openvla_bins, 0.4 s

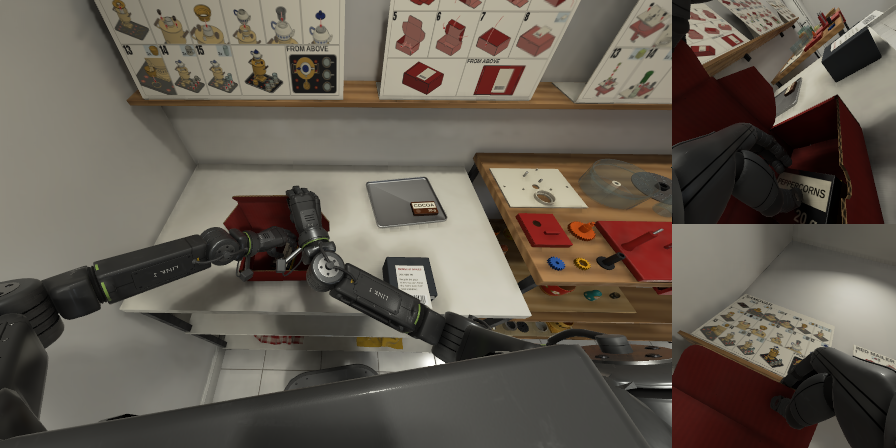R -108 -60 562, -43 -41 81, 0 -89 -45, 0, tips 15 36 102, 16 48 105, 4 44 105, -11 43 103, -24 45 92. L -143 78 687, 20 45 87, -79 60 -13, 26, tips 12 -21 104, 18 -58 105, 4 -59 105, -10 -60 102, -23 -61 92. Base. Head -8 54. Camera 1444, 0 -59 -81

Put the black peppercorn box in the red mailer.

128 144 144 185 127 128 0 127 127 130 128 128 128 128 126 127 129 123 125 129 128 127 128 128 128 128 128 128 112 129 128 128 128 128 128 128 128 128 128 128 128 128 128 128 128 128 128 128 128
